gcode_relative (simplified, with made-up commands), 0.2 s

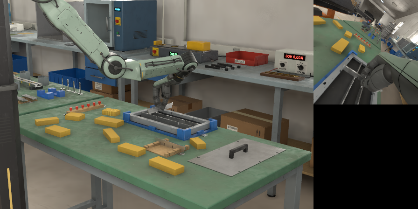R 625 18 81, -3 7 -100, -23 97 7, 0, tips 20 47 149, 31 64 150, 8 65 150, -13 52 67. Base. Camera -472 -1691 624, 51 82 -26, 85 -53 0

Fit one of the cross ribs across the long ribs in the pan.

G91 G1 X-1.5 Y0.7 Z-9.9
